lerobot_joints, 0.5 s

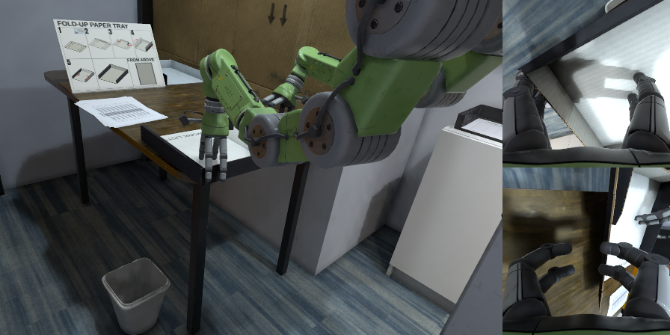R joints 18 35 37 21 79 -126 -58, 629 -227 812, 1 58 -82, 2 82 58, 36, tips 19 -26 131, 18 26 130, -18 26 131, -18 -26 130. L joints -16 18 32 57 59 -149 -134, 548 72 771, -8 7 -99, 86 -50 -10, 126, tips 19 77 145, 18 -79 144, -18 -74 147, -18 79 145. Torso joints 613. Base. Camera -83 590 1182, 61 -65 -44, -68 -72 12
{"right_j1.pos": 17.6, "right_j2.pos": 34.8, "right_j3.pos": 36.9, "right_j4.pos": 20.5, "right_j5.pos": 78.9, "right_j6.pos": -126.3, "right_j7.pos": -57.8, "right_grip.pos": 28, "right_thumb_x.pos": 18.6, "right_thumb_y.pos": -25.7, "right_thumb_z.pos": 130.6, "right_index_x.pos": 18.4, "right_index_y.pos": 26.1, "right_index_z.pos": 130.4, "right_middle_x.pos": -18.4, "right_middle_y.pos": 26.0, "right_middle_z.pos": 130.6, "right_ring_x.pos": -18.4, "right_ring_y.pos": -25.6, "right_ring_z.pos": 130.5, "left_j1.pos": -16.2, "left_j2.pos": 18.5, "left_j3.pos": 32.1, "left_j4.pos": 57.3, "left_j5.pos": 58.5, "left_j6.pos": -149.3, "left_j7.pos": -134.0, "left_grip.pos": 100, "left_thumb_x.pos": 19.1, "left_thumb_y.pos": 77.4, "left_thumb_z.pos": 145.0, "left_index_x.pos": 18.4, "left_index_y.pos": -79.1, "left_index_z.pos": 144.1, "left_middle_x.pos": -18.4, "left_middle_y.pos": -73.8, "left_middle_z.pos": 146.9, "left_ring_x.pos": -18.4, "left_ring_y.pos": 78.7, "left_ring_z.pos": 144.5, "t1.pos": 613.1, "forward.pos": 0.0, "left.pos": 0.0, "turn_left.pos": 0.0}

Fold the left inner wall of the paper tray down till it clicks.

{"right_j1.pos": 13.3, "right_j2.pos": 31.1, "right_j3.pos": 38.0, "right_j4.pos": 23.1, "right_j5.pos": 76.3, "right_j6.pos": -121.6, "right_j7.pos": -55.8, "right_grip.pos": 29, "right_thumb_x.pos": 18.6, "right_thumb_y.pos": -25.5, "right_thumb_z.pos": 130.5, "right_index_x.pos": 18.4, "right_index_y.pos": 26.4, "right_index_z.pos": 130.1, "right_middle_x.pos": -18.4, "right_middle_y.pos": 25.8, "right_middle_z.pos": 130.5, "right_ring_x.pos": -18.4, "right_ring_y.pos": -26.0, "right_ring_z.pos": 130.2, "left_j1.pos": -16.2, "left_j2.pos": 22.2, "left_j3.pos": 29.1, "left_j4.pos": 52.5, "left_j5.pos": 58.6, "left_j6.pos": -149.8, "left_j7.pos": -135.2, "left_grip.pos": 97, "left_thumb_x.pos": 16.7, "left_thumb_y.pos": 61.8, "left_thumb_z.pos": 150.4, "left_index_x.pos": 18.4, "left_index_y.pos": -61.6, "left_index_z.pos": 150.2, "left_middle_x.pos": -18.4, "left_middle_y.pos": -73.7, "left_middle_z.pos": 147.4, "left_ring_x.pos": -18.4, "left_ring_y.pos": 60.4, "left_ring_z.pos": 150.5, "t1.pos": 612.2, "forward.pos": 0.0, "left.pos": 0.0, "turn_left.pos": 0.0}
